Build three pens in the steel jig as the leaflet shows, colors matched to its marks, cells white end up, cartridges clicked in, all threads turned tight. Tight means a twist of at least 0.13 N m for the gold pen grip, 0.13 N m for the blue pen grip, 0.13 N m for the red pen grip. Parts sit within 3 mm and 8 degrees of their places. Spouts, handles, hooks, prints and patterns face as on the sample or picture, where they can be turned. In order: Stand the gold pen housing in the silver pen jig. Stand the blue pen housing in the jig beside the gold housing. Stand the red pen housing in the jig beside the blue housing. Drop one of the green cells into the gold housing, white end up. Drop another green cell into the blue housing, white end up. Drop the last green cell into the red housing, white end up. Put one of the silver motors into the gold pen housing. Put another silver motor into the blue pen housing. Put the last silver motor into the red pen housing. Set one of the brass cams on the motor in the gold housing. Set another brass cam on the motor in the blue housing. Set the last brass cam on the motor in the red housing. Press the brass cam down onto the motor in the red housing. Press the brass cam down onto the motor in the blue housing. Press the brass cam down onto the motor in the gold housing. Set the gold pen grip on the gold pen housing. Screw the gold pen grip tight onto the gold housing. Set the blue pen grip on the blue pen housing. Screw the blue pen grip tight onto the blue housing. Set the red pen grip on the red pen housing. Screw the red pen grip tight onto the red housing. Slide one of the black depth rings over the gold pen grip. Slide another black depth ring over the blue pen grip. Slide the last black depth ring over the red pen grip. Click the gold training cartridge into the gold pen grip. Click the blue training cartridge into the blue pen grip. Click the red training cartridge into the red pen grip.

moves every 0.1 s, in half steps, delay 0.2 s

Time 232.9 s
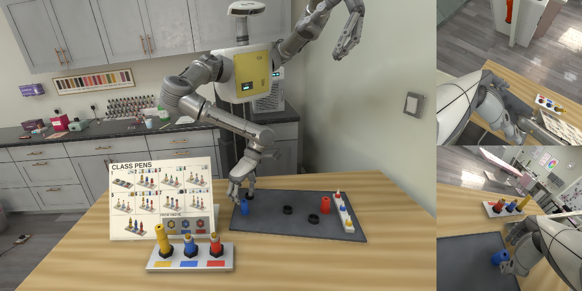C523 R508629416500600500415500448046t514520634i526582635m507581635r489544571e460531438 L563502402433573512447441562104t509510633i525388635m506387635r489387631e591488494

R500532507t501504500i500495500m500495500
R501520504t501503500i500495500m500495500
R500510503t500503500i500495500m500495500
Rt500503500i500495500m500495500
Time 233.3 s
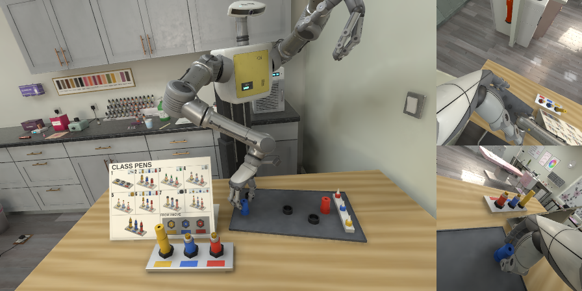C523 R508636417500600500415500448034t514525634i526575635m506575635r489544571e461535438 L563502401433573512447441562104t509510633i525388635m506387635r489387631e591488494

Rt501503500i500495500m500495500
Rt501504500i500495500m500495500
Ri500495500m500495500
Rt500501500i500495500m500495500
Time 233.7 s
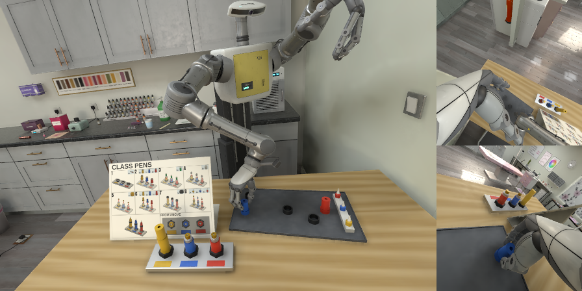C523 R508636417500600500415500448024t515528634i526569635m506569635r489544571e461536438 L563502401433573512447441562104t509510633i525388635m506387635r489387631e591488494

Rt500504499i499498499m500498499
Rt501513497i499496498m500496497r500500498
Rt502522494i498493497m500493496r500500497
Rt502522494i499491497m500491496r500500497
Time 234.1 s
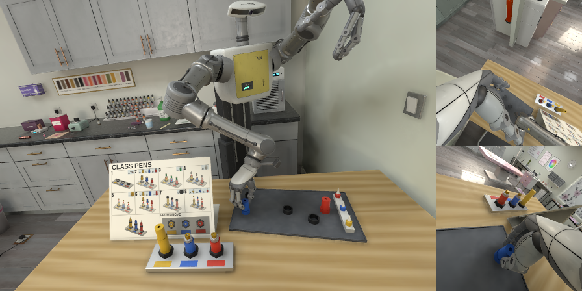C523 R508636417500600500415500448022t515529634i526567635m507567635r489544571e461536438 L563502401433573512447441562104t509510633i525388635m506387635r489387631e591488494

Rt502521494i498489497m500490496r500500497
Rt502520494r500500497
Rt501520494r500500497
R501486502t502520494r500501497
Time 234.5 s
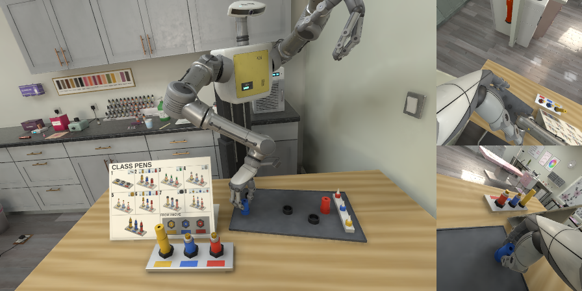C523 R508636417500600500415500448020t515531634i526567635m507567635r489544567e461536438 L563502401433573512447441562104t509510633i525388635m506387635r489387631e591488494

R499474496500498500500t502520494r500501497
R497464480500492500500t501520494m499490496r500501497
R495460461498484501500t501520494r500501497
R493456435498476501500t501520493
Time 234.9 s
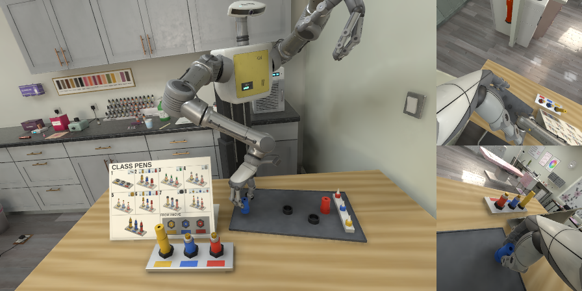C523 R507632415500600500416500446020t515531634i525567635m507567635r489545563e460533438 L563502401433573512447441562104t509510633i525388635m506387635r489387631e591488494

R487456414500468500500t501520493r500501499
R473456408500466500500t501520493r500501499
R456456413500466500500t501520494
R439454426499464498500t501520494
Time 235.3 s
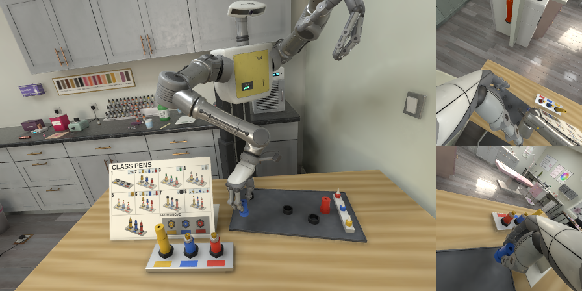C523 R504624398499600500429500429020t515531633i525567636m506567635r489546560e455524439 L563502401433573512447441562104t509510633i525388635m506387635r489387631e591488494

R423454438499464498500t501520494
R411454452497464500500t501520494
R405454461497466500500t501520494
R402458467499466498500t501520494
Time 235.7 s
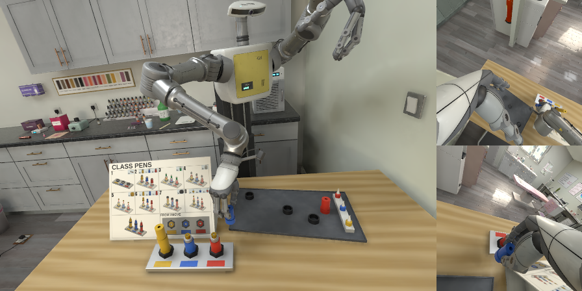C523 R489615384499600500450500414020t515531634i525567636m506567635r489546560e440516445 L563502401433573512447441562104t509510633i525388635m506387635r489387631e592488494

R401466469500466500500t501520494
R405484471500468500500t501520494
R416502476499472498500t501520494e467496525
R444520485499484498500t501520494e489504508
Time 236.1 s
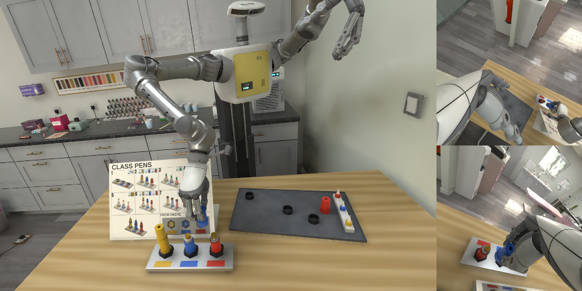C523 R469609377499600500472500404020t515531634i525567635m506567635r489546560e426510455 L563502402433573512447441562104t509510633i525388635m506387635r489387631e592488494

R475528494t501520494e505516494
R496520501t501520494
Rt500520494
Rt500520494
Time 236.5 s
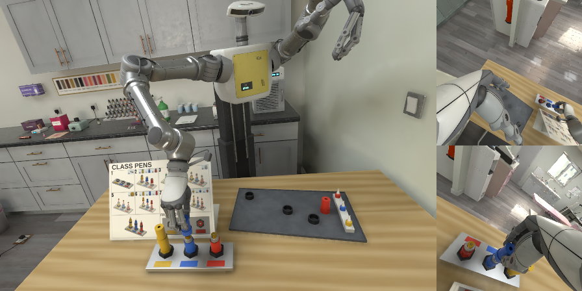C523 R461614374500600500479500402020t515531634i525567635m506567635r489546560e424511456 L563503401433573512447441562104t509510633i525388635m506387635r489387631e592488494

Rt500520494
Rt500520494
Rt500520494
R500502503504500499500t500520494
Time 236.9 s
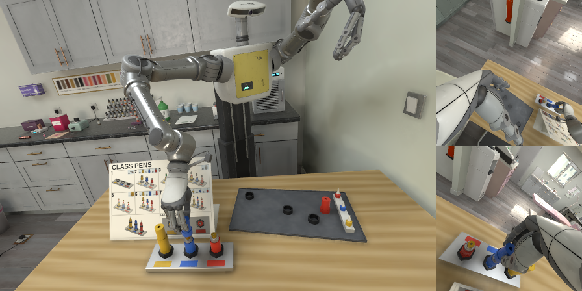C523 R461614374500600500479500402020t515531634i525567635m506566635r489546560e424511456 L563502402433573512447441562104t509510633i525388635m506387635r489387631e592488494

R498510497509500496500t500520494
R497514492512500493500t500520494
R496516491515500494500t500520494i499489496
R496512495512500493500t500520494
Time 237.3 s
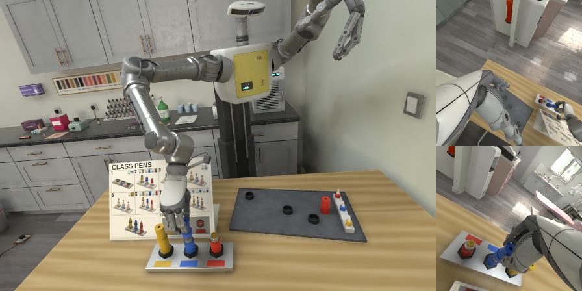C523 R461616373502600506479506402020t515531634i525567635m506566635r489546560e425513455 L563502401433573512447441562104t509510633i525388635m506387635r489387631e592488494

R499506498t500520494
R501500504500506500500t500520494i498490497
R502498509500518503500t500520494m500491497
R504498512498526504500t500520494
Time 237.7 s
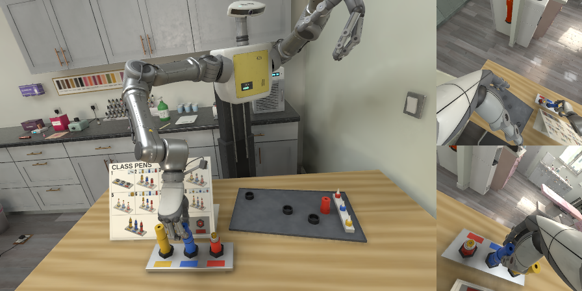C523 R460619372505599512478513403020t515531634i526566635m507566635r489546560e426515454 L562502401433573512447441562104t509510633i525388635m506387635r489387631e592488494

R506500511494528505500t500520494
R503502510488528507500t500520494
R502504513480528507500t500520494
R502504513480546507500t500520494m499490496
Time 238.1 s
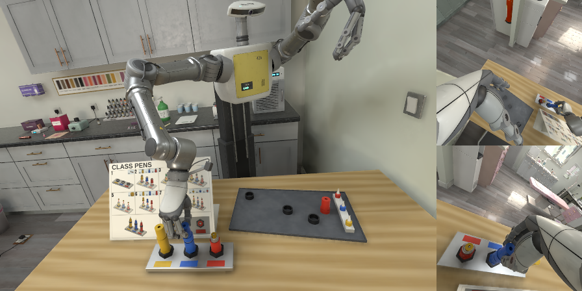C523 R460619373504600506459507409020t515531634i526567635m507567635r489546560e429514452 L563502401433573512447441562104t509510633i525388635m506387635r489387631e592488494

R502500509489576506500t500520494
R502500503497598502500t500520494e575534453
R504500502501608502500t500520494m500491496
R502500503501610502500t500520494
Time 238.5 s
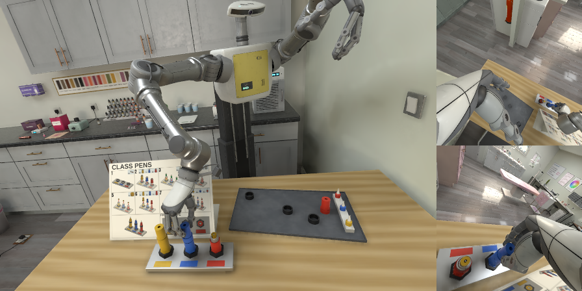C523 R460620374501600496421499439020t515531634i526566635m506566635r489546560e436517447 L563502402433573512447441562104t509510633i525388635m506387635r489387631e591488494

R502500506501610502500t500520494
R502500506500610500500t500520494
R501500504500608500500t500520494
R502500506500584500500t500520494
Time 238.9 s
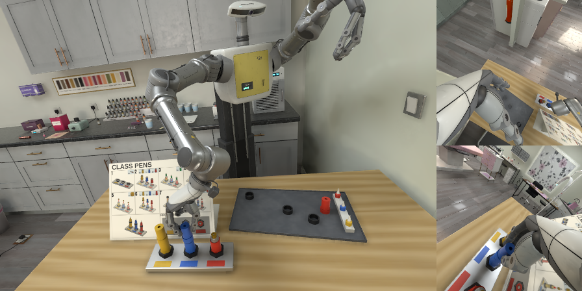C523 R460620374498600496401499514020t515531634i526566635m507566635r489546560e452527440 L563502401433573512447441562104t509510633i525388635m506387635r489387631e591488494

R503500508500544500500t500520494
Rt500520494
Rt500520494
Rt500520494
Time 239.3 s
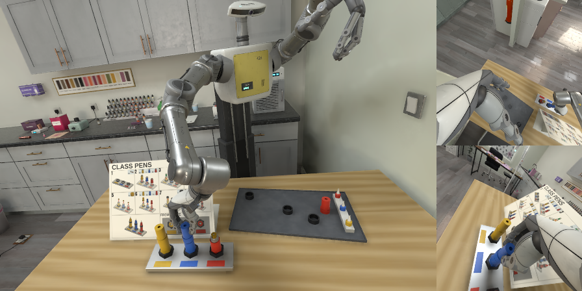C523 R461620374497600497414499550020t515531634i526566635m507566635r489546560e461534438 L563502401433573512447441562104t509510633i525388635m506387635r489387631e591488494

R500500503502502499500t500510497i499495498m500495498
R500500503502504499500t500501500i500500501m500499500
R501500504500504500500t500499500i500501500m500501500
Ri500501500
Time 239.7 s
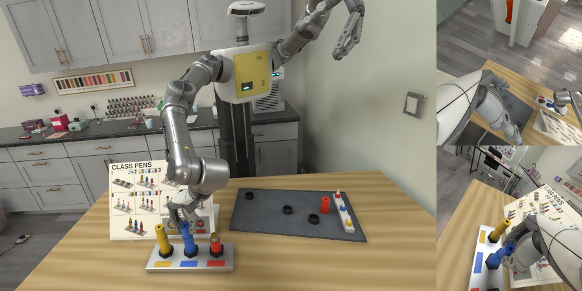C523 R461620374497600498414499552021t515530634i526567636m507567635r489546560e462534438 L563502402433573512447441562104t509510633i525388635m506387635r489387631e591488494

Rt500500499m500501500
Rt500499500i500501500m500501500
R501498504500478500500t500497500i500504500m500504500
R500496503500438500500i500503500m500504500
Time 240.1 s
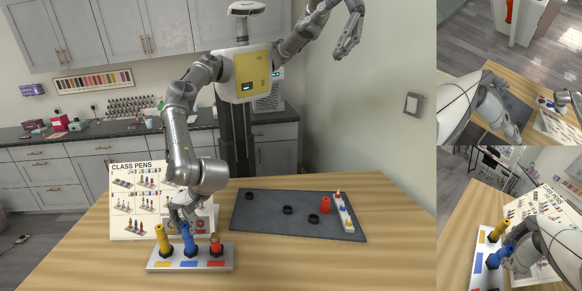C523 R461620374497600498415499552024t515528633i526568636m507568635r489546560e462535438 L563502401433573512447441562104t509510633i525388635m506387635r489387631e591488494

R500494503502408499500t500499500i500503500r500499501
R499494506502398499500t500501500i500503500m500502500r500498505
R502496506502396499500t500502501i499502500r500499506
R502496503502396499500m500501500r500499506
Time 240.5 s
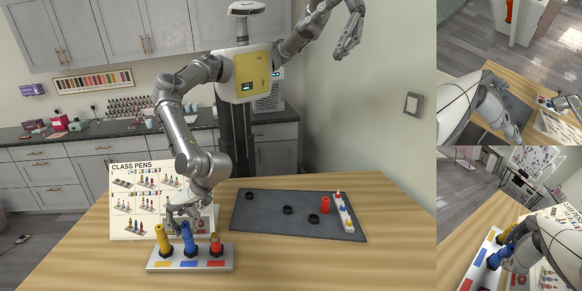C523 R460620374499600498400498498030t515526634i526572636m507572635r489545562e450525441 L563502401433573512447441562104t509510633i525388635m506387635r489387631e591488494

R501496502502398499500r500499506
R500496503500396500500r500499505
R501498504500396500500
R501498504502396499500e450480533
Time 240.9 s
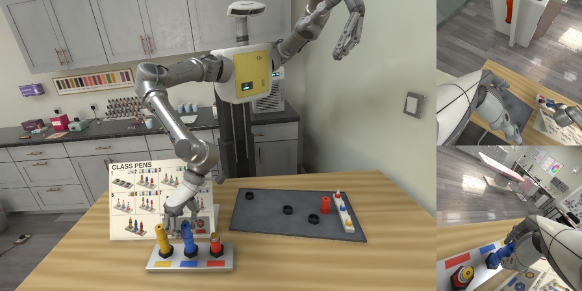C523 R461620374500600499437499423029t515528635i525573636m507573635r489544570e435516448 L563502401433573512447441562104t509510633i525388635m506387635r489387631e591488494

R500496503502408499500
R498494501500428500500
R500496503499444498500e489496508
R500498503500448497500
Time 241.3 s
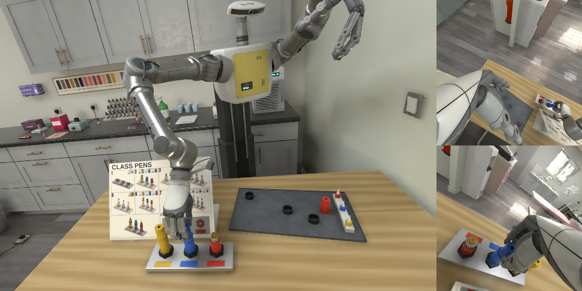C523 R461620374499600500488500401029t515528635i525573636m507573635r489544571e426512454 L563502402433573512447441562104t509510633i525388635m506387635r489387631e592488494

R499496498499462498500
hold
R500496503499496498500
hold
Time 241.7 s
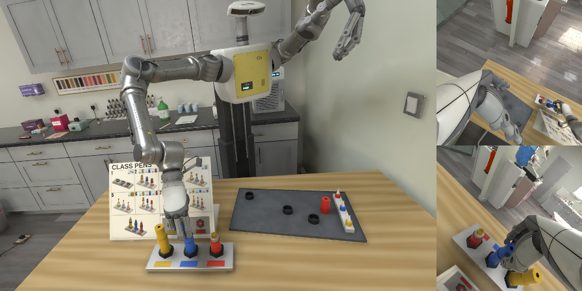C523 R461620374499600500515500401030t515528635i525573636m507573635r489544571e424512456 L563502401433573512447441562104t509510633i525388635m506387635r489387631e592488494

hold
hold
hold
hold
R503498508
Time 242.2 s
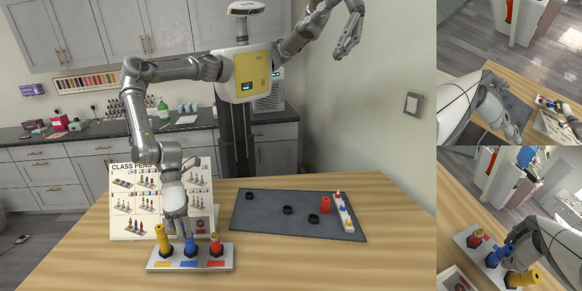C523 R461620374500600500515500401030t515528635i525573636m507573635r489544571e424512456 L563502401433573512447441562104t509510633i525388635m506387635r489387631e592488494

hold
hold
Rt500502500i500499500
R504498505500496500500t501505500i500495500m500496500
R504498505500490500500t501506500i500494500m500495500
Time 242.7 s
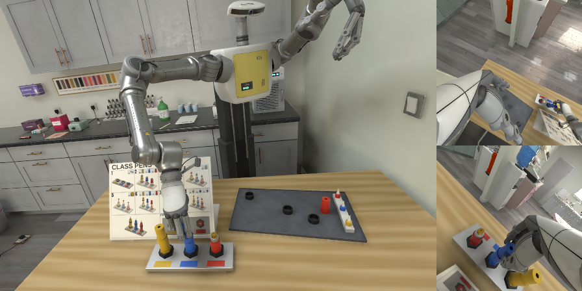C523 R461620374500600500515500401029t515528635i525573636m507573635r489544571e424512456 L563502401433573512447441562104t509510633i525388635m506387635r489387631e592488494

Rt500501500i500494500m500495500
Ri500499500m500495500
Rt501510497i499495498m500497498
Rt502520494i499493497m500495497r500500497
